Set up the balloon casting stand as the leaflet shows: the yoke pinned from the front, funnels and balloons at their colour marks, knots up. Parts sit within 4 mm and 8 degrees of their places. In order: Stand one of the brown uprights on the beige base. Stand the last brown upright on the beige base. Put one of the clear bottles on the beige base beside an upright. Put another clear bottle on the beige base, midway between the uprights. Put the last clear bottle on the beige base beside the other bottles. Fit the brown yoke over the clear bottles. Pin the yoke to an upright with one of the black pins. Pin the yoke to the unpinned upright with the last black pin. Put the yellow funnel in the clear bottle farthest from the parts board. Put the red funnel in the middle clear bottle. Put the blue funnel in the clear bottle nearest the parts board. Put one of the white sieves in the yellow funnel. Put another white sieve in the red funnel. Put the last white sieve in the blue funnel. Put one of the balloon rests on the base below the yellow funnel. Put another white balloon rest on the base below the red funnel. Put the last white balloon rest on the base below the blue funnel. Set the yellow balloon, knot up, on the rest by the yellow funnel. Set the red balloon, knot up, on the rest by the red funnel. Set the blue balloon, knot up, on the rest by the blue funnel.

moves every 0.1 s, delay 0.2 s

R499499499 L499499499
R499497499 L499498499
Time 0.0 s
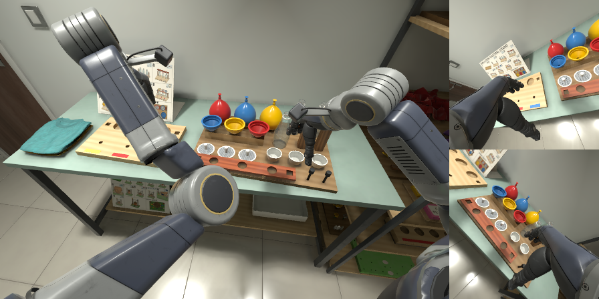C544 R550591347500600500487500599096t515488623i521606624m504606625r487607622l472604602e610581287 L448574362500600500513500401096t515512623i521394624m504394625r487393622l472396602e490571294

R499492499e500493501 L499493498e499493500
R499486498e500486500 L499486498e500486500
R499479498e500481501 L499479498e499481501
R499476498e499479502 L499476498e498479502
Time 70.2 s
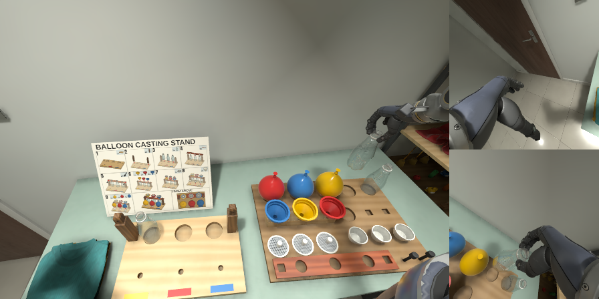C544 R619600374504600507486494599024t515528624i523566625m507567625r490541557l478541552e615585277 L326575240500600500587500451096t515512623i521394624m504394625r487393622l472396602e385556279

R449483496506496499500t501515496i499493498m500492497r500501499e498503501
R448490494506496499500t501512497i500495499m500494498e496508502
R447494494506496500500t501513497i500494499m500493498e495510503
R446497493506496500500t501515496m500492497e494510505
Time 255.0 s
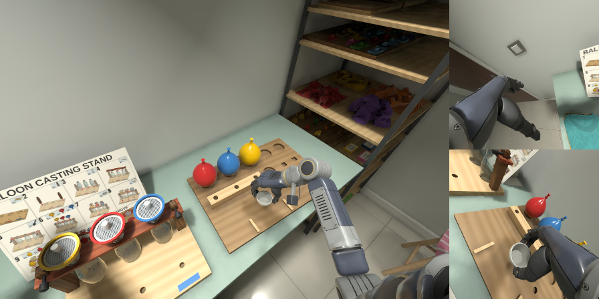C544 R533658346500600500413500548053t515511624i524579625m506578625r490542557l478542551e570632264 L326575240500600500587500451096t515512623i521394624m504394625r487393622l472396602e385556279

R464492463
R463493463
R462494465
R460495466
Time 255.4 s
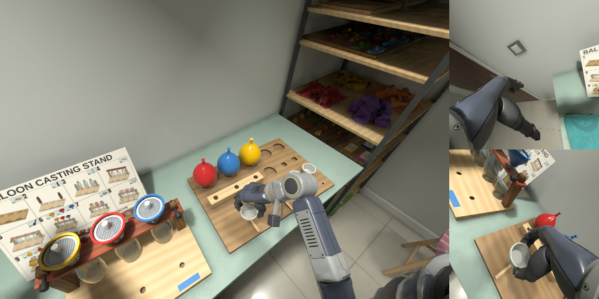C544 R517654330500600501412500548053t515511624i524579625m506578625r490542556l478542551e559635252 L326575240500600500587500451096t515512623i521394624m504394625r487393622l472396602e385556280

R459495467
R459495468
R458496469
R457498470
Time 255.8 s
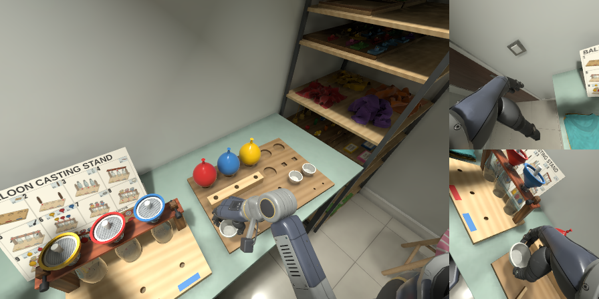C544 R498652316500600500412500548053t515511624i524579625m506578625r490542556l478542551e552636244 L326575241500600500587500451096t515512623i521394624m504394625r487393622l472396602e386556280

R457500472
R456502473e519499540
R456504473
R456505474
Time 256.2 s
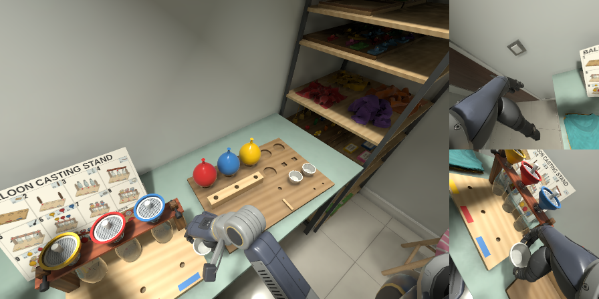C544 R479652304501600500412500548053t515511624i524579625m506578625r490542556l478542551e557636253 L326575241501600500587500451096t515512623i521394624m504394625r487393622l472396602e386556280

R454505473499499501500
R454505474
R455505474
R455505474
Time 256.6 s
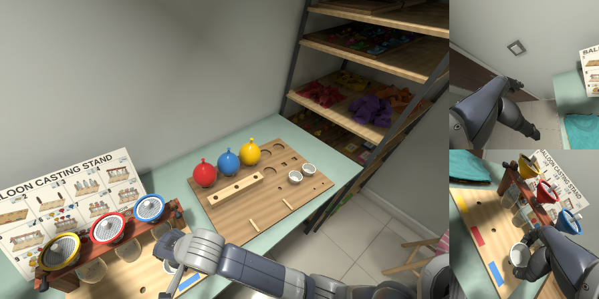C544 R458654292501600500411501547053t515511624i524579625m506578625r490542556l478542551e552631275 L326575241500600500587500451096t515512623i521394624m504394625r487393622l472396602e385556280

R455505474
R455506474
R455507474e454482509
R456507475
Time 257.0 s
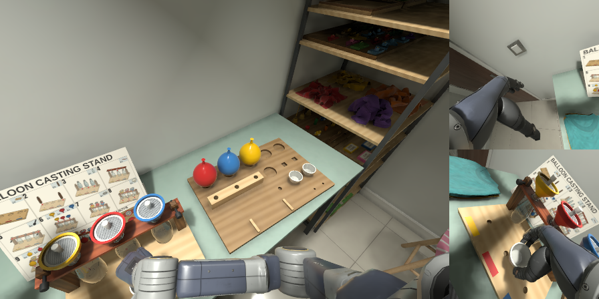C544 R438657281501600500411501547053t515511624i524579625m506578625r490542556l478542551e534625284 L326575240500600500587500451096t515512623i521394624m504394625r487393622l472396602e386556280

R458507477
R465506480
R472506484t502516498r500501500
R481506489500500501500
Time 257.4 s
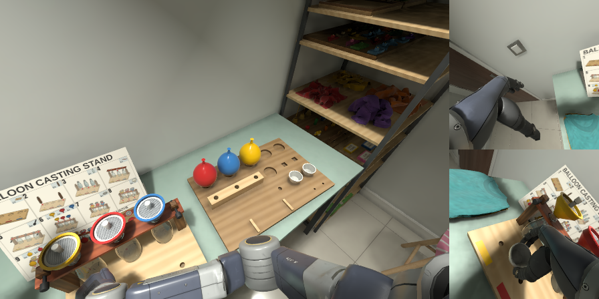C544 R419660270501600500411501547053t515511624i524579625m506578625r490542556l478542551e515617283 L326575241500600500587500451096t515512623i521394624m504394625r487393622l472396602e386556280

R488506493
R495507497
R500507499
R502506499
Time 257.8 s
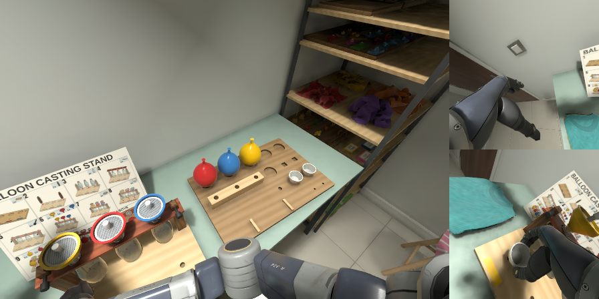C544 R411663266500600500411500547053t515512624i524580625m506578625r490543556l478542551e509615281 L327575241500600500587500451096t515512623i521394624m504394625r487393622l472396602e386556280

R501504499
hold
hold
hold
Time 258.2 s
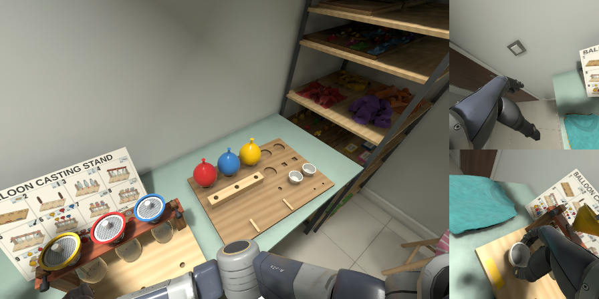C544 R411666266500600500412500547053t515512624i524580625m506578625r490543556l478542551e509615280 L327575241500600500587500451096t515512623i521394624m504394625r487393622l472396602e386556280

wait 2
R503504501501500501500
R503509502502500502500
R503511502
R502508500
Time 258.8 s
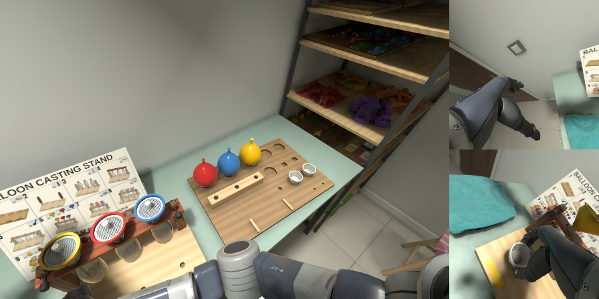C544 R411667266499600501412499547053t515512624i524580625m506578625r490543556l478542551e511616280 L327575241501600500587500451096t515512623i521394624m504394625r487393622l472396602e386556280

R501504499
hold
hold
hold
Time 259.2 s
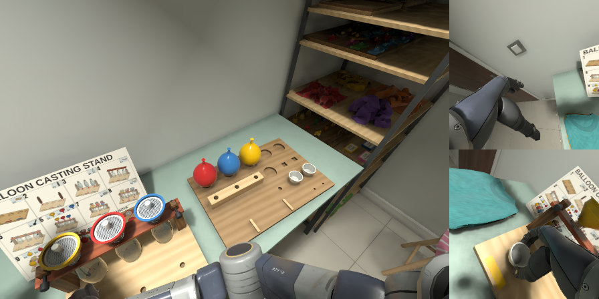C544 R411670267498600502412498547053t516512624i524580625m506578625r490543556l478542551e511617279 L326575241501600500587500451096t515512623i521394624m504394625r487393622l472396602e386556280

R501502500
R501505500
R501506499500500501500t500515498
R501504499
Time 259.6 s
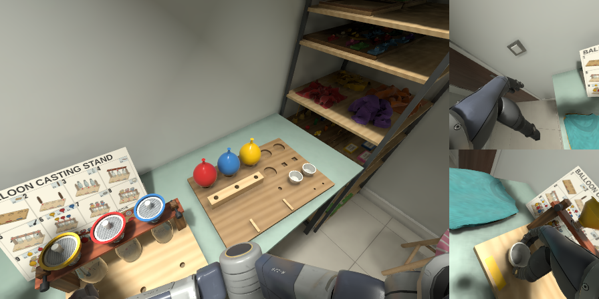C544 R411671267498600502412498547053t516512624i524580625m506578625r490543556l478542551e511617279 L326575241501600500587500451096t515512623i521394624m504394625r487393622l472396602e386556280

R501502499
hold
hold
Rt500508500i500497500m500496500
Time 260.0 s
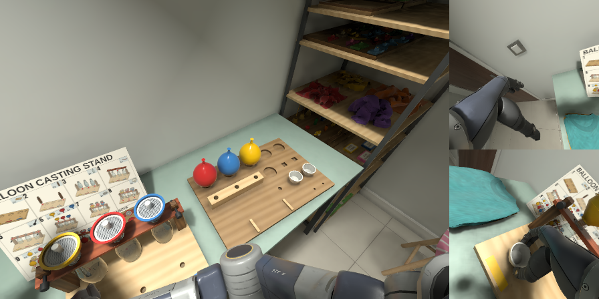C544 R411673267497600502412497547055t515510624i524580626m506579625r490543556l478542551e511617279 L326575241501600500587500451096t515512623i521394624m504394625r487393622l472396602e386556280

Rt501500500i500500501m500499500
Rt500499500i500502500m500501500
Rt500498500i500503500m500503500
Rt500497500i500504500m500504500
Rt500493500i500508500m500509500r500499502l500499501
Rt500492500i500509500m500511500r500500504l501497503
Rt500495500r500499504l500499504
Rr500499503l500499503
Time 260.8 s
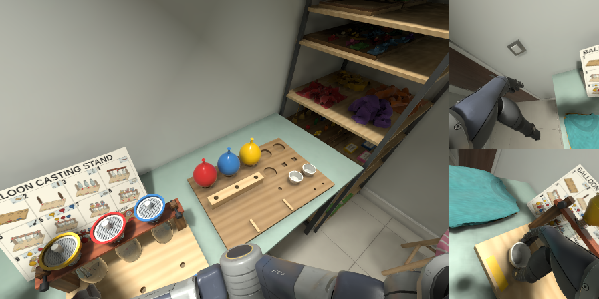C544 R411673267498600502412497547067t515505624i524587626m506586625r490542557l478541552e511617279 L326575241501600500587500451096t515512623i521394624m504394625r487393622l472396602e386556280

Rr500497504l500501504
Rr500498504
hold
Rr500500502l500500501
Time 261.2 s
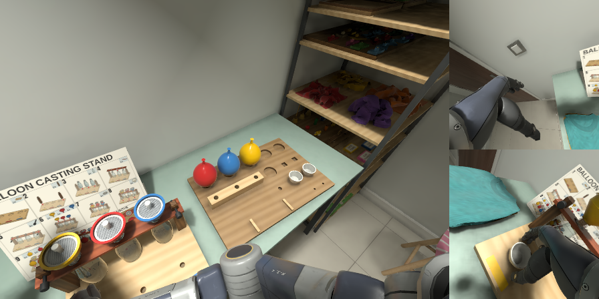C544 R411673267497600502412497547076t515501624i524592626m506592625r490540563l478540557e511617279 L326575241501600500587500451096t515512623i521394624m504394625r487393622l472396602e386556280

R501498500r500500502
R502493500
R502485499l501499501e498495506
R508481502
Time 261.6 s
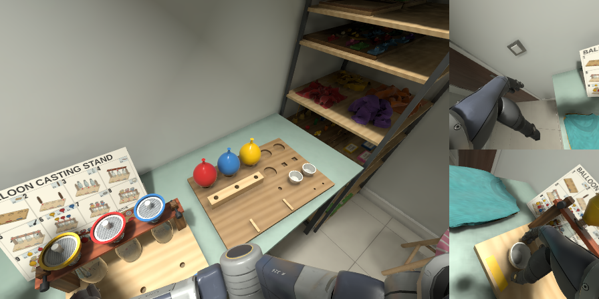C544 R411672267498600502412497547076t515501624i524592626m506592625r490540566l478540558e511617279 L326575241501600500587500451096t515512623i521394624m504394625r487393622l472396602e386556280

R520482509
R533485516
R542487521500500499500l500500501
R546489523
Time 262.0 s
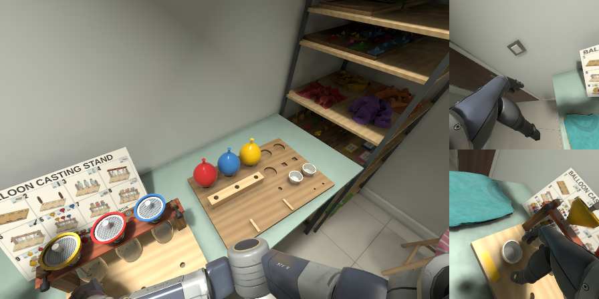C544 R419664271497600502412497547076t515501624i524592626m506592625r490540566l479539559e519620283 L327576241501600500587499451096t515512623i521394624m504394625r487393622l472396602e386556280

R548491524500500498500e543514501
R548493525499500496500
R548494525499501496500
R548495525498502496500
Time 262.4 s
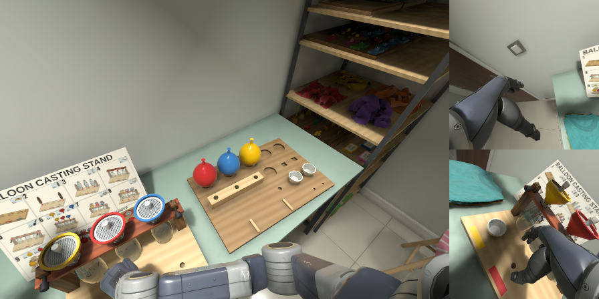C544 R439660281500600501412499547076t515501624i524592626m506592625r490540566l479539560e538627283 L326575241501600500587500451096t515512623i521394624m504394625r487393622l472396602e386556280

R548496525498503495500
R548496526498504495500e527507482
R548496526497504495500e523506481
R548497526496504495500
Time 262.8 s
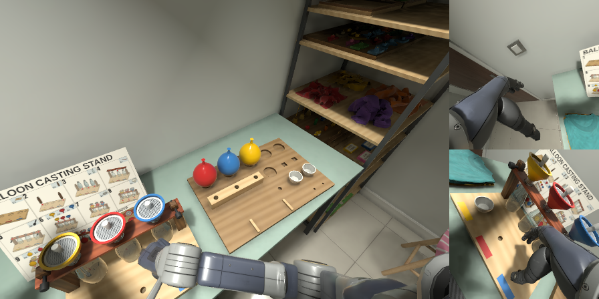C544 R460658293505600498414505551076t515501624i524592626m506592625r490540566l479539560e553632274 L326575241501600500587500451096t515512623i521394624m504394625r487393622l472396602e386556280

R548497526496505495500
R548497527496505496500
R549498528497505497500
R549499528497505499500
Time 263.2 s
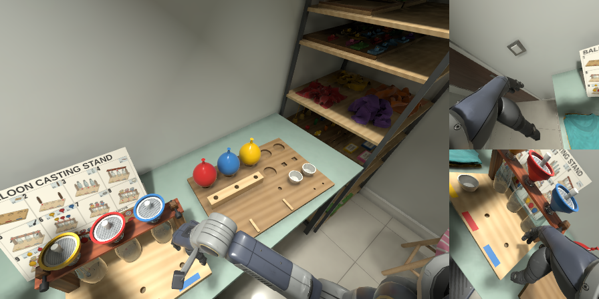C544 R480656304510599491418513556076t515501624i524592626m506592625r490540566l479539560e559634262 L326575241501600500587500451096t515512623i521394624m504394625r487393622l472396602e385556280

R548499528497506500500
R547500529497506500500
R546502529498505501500
R545503531499506502500e510498504
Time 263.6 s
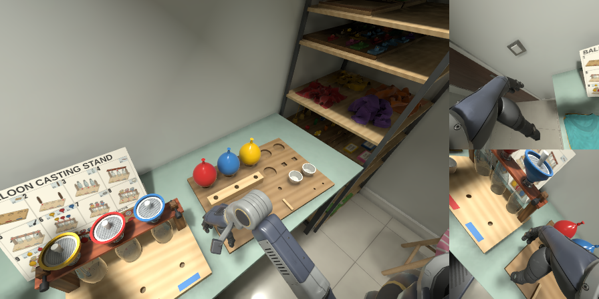C544 R501656317509599486423516562076t515501624i524592626m506592625r490540566l479539560e560635255 L326575241501600500587500451096t515512623i521394624m504394625r487393622l472396602e385556280

R545503531501506502500e513497507
R545502531502506502500e513497508
R544502532502506502500
R542502533503506502500
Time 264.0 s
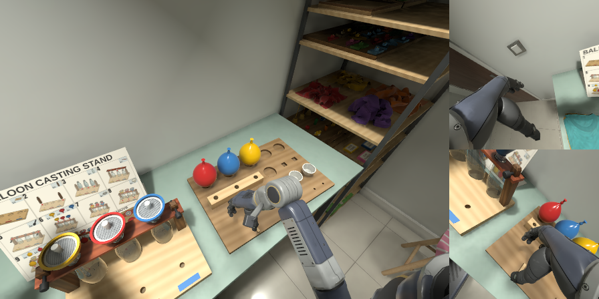C544 R520657331504599485429513569076t515501624i524592626m506592625r490540566l479539560e564634257 L326575241501600500587500451096t515512623i521394624m504394625r487393622l472396602e385556280

R541501535504506502500
R541502535505506501500
R541502536505505501500
R540502536505505501500
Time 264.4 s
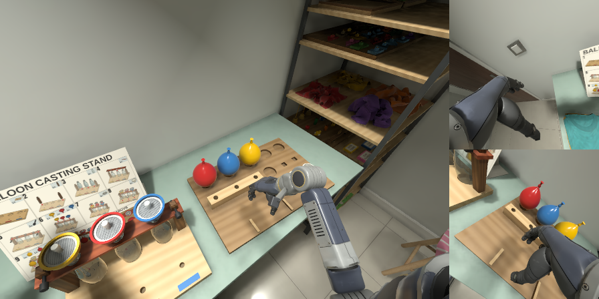C544 R538658346501600490435508575076t515501624i524592626m506592625r490540566l479539560e571632263 L326575240501600500587500451096t515512623i521394624m504394625r487393622l472396602e385556280

R539503536505505500500
R538504536504505500500
R538503536504505500500
R538503536504505499500e517483523
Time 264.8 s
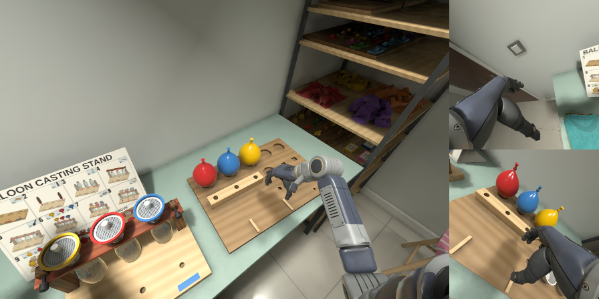C544 R555660363499600496440503580076t515501624i524592626m506592625r490540566l479539560e578627271 L326575240501600500587500451096t515512623i521394624m504394625r487393622l472396602e385556279

R538504536503505499500
R534504533502504500500
R528504528501503500500
R522504521
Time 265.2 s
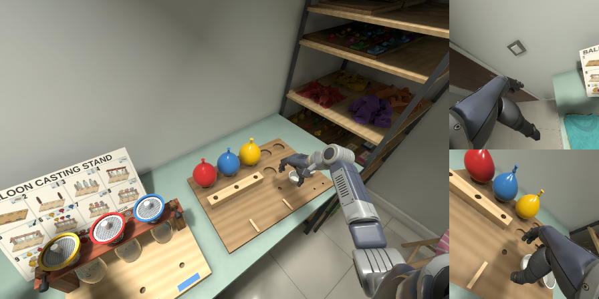C544 R571661379500600500446500584076t515501624i524592626m506592625r490540566l479539560e585619282 L326575240500600500587500451096t515512623i521394624m504394625r487393622l472396602e385556279

R516503514501501499500
R510503509
R505505504500501500500
R502506501
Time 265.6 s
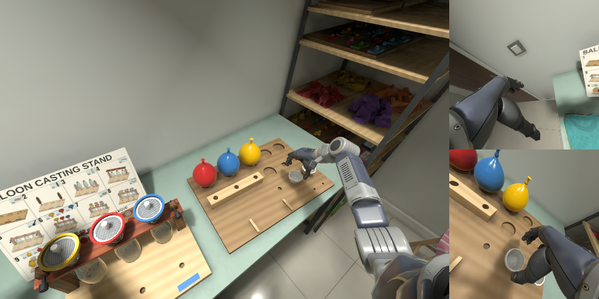C544 R578663386500600500448500585076t515501624i524592626m506592625r490540566l479539560e586613289 L326575240500600500587500451096t515512623i521394624m504394625r487393622l472396602e385556279

R501505499
R500503499
hold
hold
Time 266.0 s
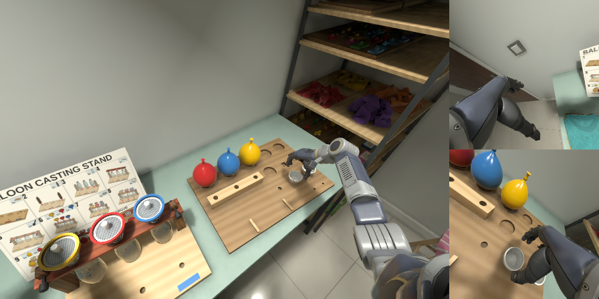C544 R579665387500600500448500586076t515501624i524592626m506592625r490540566l479539560e585613290 L326575240500600500587500451096t515512623i521394624m504394625r487393622l472396602e385556279

hold
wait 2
R501508498
R502516498
R501518499
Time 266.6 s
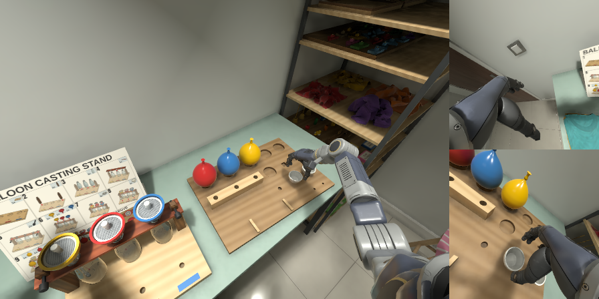C544 R579667387500600500448500586076t515501624i524592626m506592625r490540566l479539560e585613290 L326575240500600500587500451096t515512623i521394624m504394625r487393622l472396602e385556279

R501515499
R501509499
R500502499
hold
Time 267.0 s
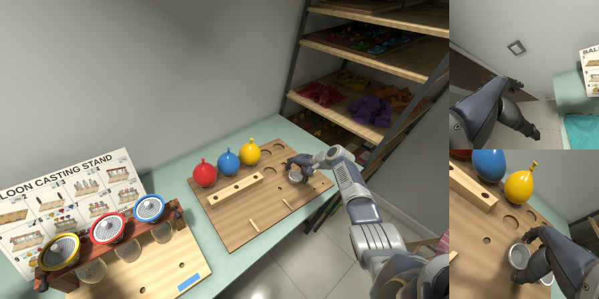C544 R579674386500600500448500585076t515501624i524592626m506592625r490540566l479539560e583614290 L326575240500600500587500451096t515512623i521394624m504394625r487393622l472396602e385556279

hold
Rt500505500i499497500m500496500
Rt500506500m500495500
Rt500506500i500497500m500495500
Rt500505500i500497500m500495500
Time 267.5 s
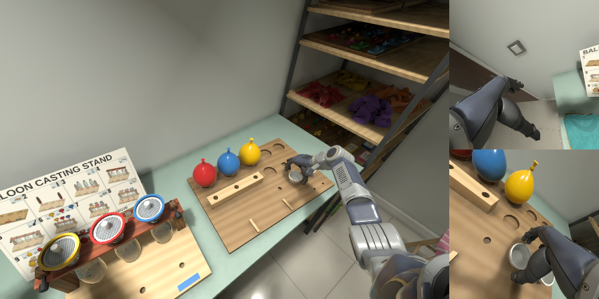C544 R579673386500600500448500586072t515504624i524590626m506590625r490540566l479539560e583614290 L326575240500600500587500451096t515512623i521394624m504394625r487393622l472396602e385556279

Rt500505500i500497500m500495500
Rt500505500i500496500m500495500
Rt500505500m500495500
Rt500504500i500496500m500495500
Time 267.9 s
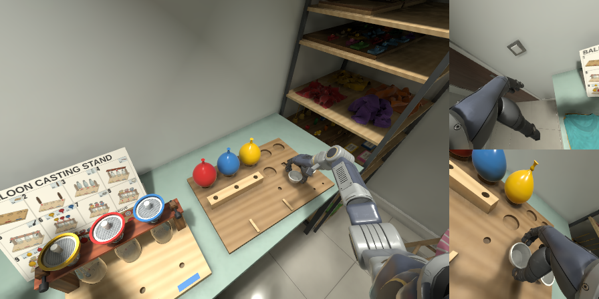C544 R579673386500600500448500586060t515510624i524586626m506583625r490540566l479539560e583614290 L326575240500600500587500451096t515512623i521394624m504394625r487393622l472396602e385556279

Rt500499500i500496500m500500499
Ri500496500
Ri500496500
Rt500505500i500500499m500498500
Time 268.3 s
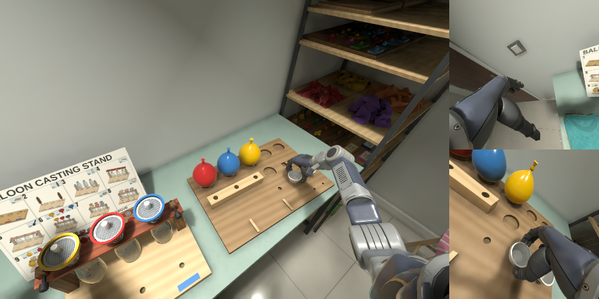C544 R579673386500600500448500586056t515511624i524582626m506581625r490540566l479539560e583614290 L326575240500600500587500451096t515512623i521394624m504394625r487393622l472396602e385556279

Rt500512499i500498499m500495500r500501498l500500498
Rt501517498i499495499m500493499r500500497
R501498499t501515499i499493500m500493499r500500497l501500497
R500490499t501515499i499492500m500491499r500500497
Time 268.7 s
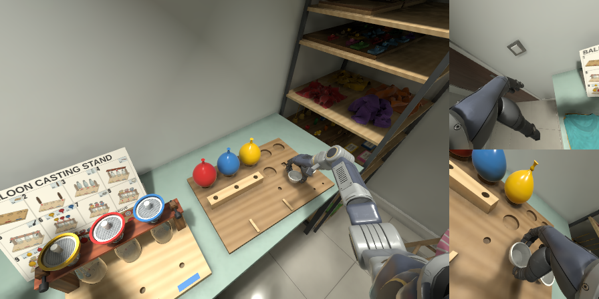C544 R579673386500600500448500586054t515512624i524582625m506581625r490540565l479540559e583614290 L326575240500600500587500451096t515512623i521394624m504394625r487393622l472396602e385556279

R499483498r500500497l501501498
R492482492r500500497l500500498
R483485486r500500497l500500498
R473487478e498515479
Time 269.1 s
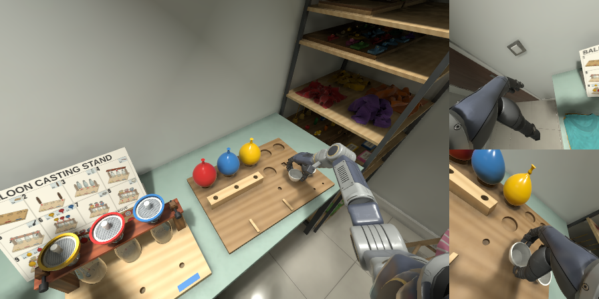C544 R578669386500600500448500586053t515513625i523581625m506580625r490540561l479540556e584615288 L326575240500600500587500451096t515512623i521394624m504394625r487393622l472396602e385556279

R465488472r500501497l500501498e495517475
R460489469499500500500
R459489467497500500500
R460490466496500501500r499501499l500501498
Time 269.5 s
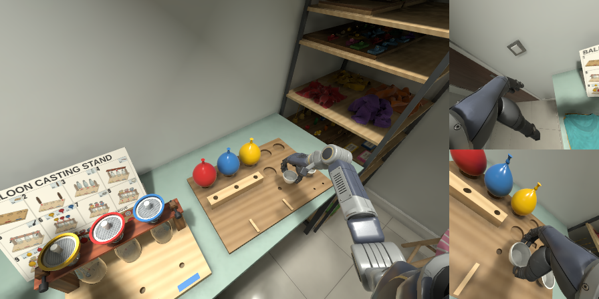C544 R565663376500600500448500586053t515512625i523581625m506580625r490540558l479540553e581623277 L326575240500600500587500451096t515512623i521394624m504394625r487393622l472396602e385556279

R461491467495499500500
R461493466494499500500
R461494465494500499500r500501499
R461495464494500498500
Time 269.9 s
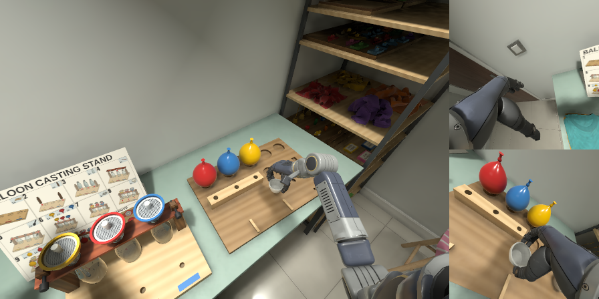C544 R547659362501600494448505585053t515512625i523581625m506580625r490541557l478542551e575629270 L326575240500600500587500451096t515512623i521394624m504394625r487393622l472396602e385556280

R462496463495499498500e488507489
R463498462495499498500
R464499461496500498500
R465501460497500497500
